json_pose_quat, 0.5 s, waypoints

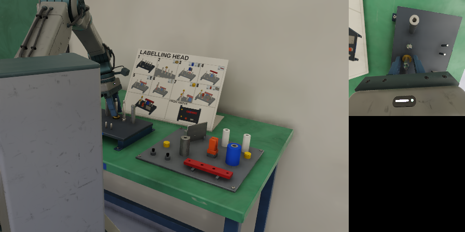R 465 -445 61, -23 -17 -96, -58 81 0, 34. Base. Camera -563 118 497, 72 -60 -36, -62 -78 5
{"arm": {"position": [0.465, -0.445, 0.061], "rotation": [0.137, 0.303, -0.942, 0.044], "gripper": 0.034}, "base": [0.000, 0.000, 0.000]}

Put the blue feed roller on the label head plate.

{"arm": {"position": [0.412, -0.465, 0.154], "rotation": [0.152, 0.380, -0.910, 0.065]}}
